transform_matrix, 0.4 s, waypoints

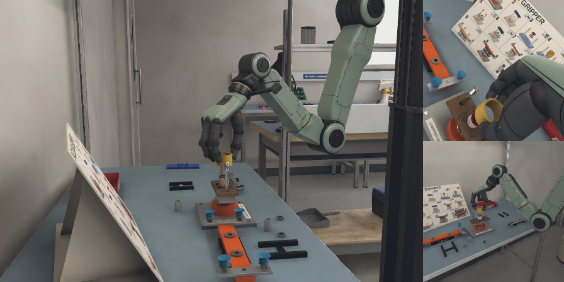R 487 305 170, 0 0 -100, 74 67 0, 37, tips 19 27 149, 30 82 150, 8 84 150, -14 49 72. Base. Camera 425 1383 389, 9 -98 -17, -100 -9 -1
matrix: -0.668 0.744 0.001 0.487 0.744 0.668 0.002 0.305 0.001 0.002 -1.000 0.170; gripper: 0.037; thumb: 0.019 0.027 0.149; index: 0.030 0.082 0.150; middle: 0.008 0.084 0.150; ring: -0.014 0.049 0.072
base: 0.000 0.000 0.000

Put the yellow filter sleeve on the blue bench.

matrix: -0.530 0.848 0.000 0.497 0.848 0.530 -0.004 0.260 -0.003 -0.002 -1.000 0.212; gripper: 0.022; thumb: 0.019 0.037 0.147; index: 0.030 0.078 0.149; middle: 0.008 0.079 0.148; ring: -0.014 0.051 0.068
base: 0.000 0.000 -0.001
